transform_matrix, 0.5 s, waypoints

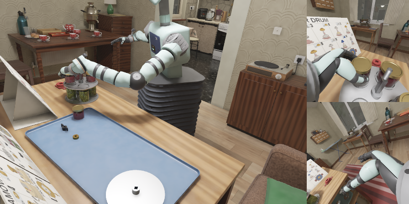R 274 -446 223, 72 63 -29, 63 -77 -11, 81, tips 13 -10 103, 18 89 104, 3 90 105. L 641 40 151, -16 -72 -68, -97 22 -1, 48, tips 13 -8 105, 17 -69 106, 3 -69 106. Base. Camera 617 1276 607, -34 -82 -45, -94 34 8
right matrix: 0.295 0.628 0.720 0.274 0.105 -0.770 0.629 -0.446 0.950 -0.110 -0.293 0.223; gripper: 0.081; thumb: 0.013 -0.010 0.103; index: 0.018 0.089 0.104; middle: 0.003 0.090 0.105
left matrix: -0.157 -0.975 -0.159 0.641 -0.662 0.223 -0.715 0.040 0.733 -0.007 -0.681 0.151; gripper: 0.048; thumb: 0.013 -0.008 0.105; index: 0.017 -0.069 0.106; middle: 0.003 -0.069 0.106
base: 0.000 0.000 0.000

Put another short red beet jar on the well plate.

right matrix: 0.293 0.628 0.720 0.274 0.106 -0.770 0.629 -0.446 0.950 -0.108 -0.293 0.223
left matrix: -0.162 -0.975 -0.154 0.640 -0.661 0.223 -0.717 0.040 0.733 -0.015 -0.680 0.138; gripper: 0.046; thumb: 0.012 -0.008 0.105
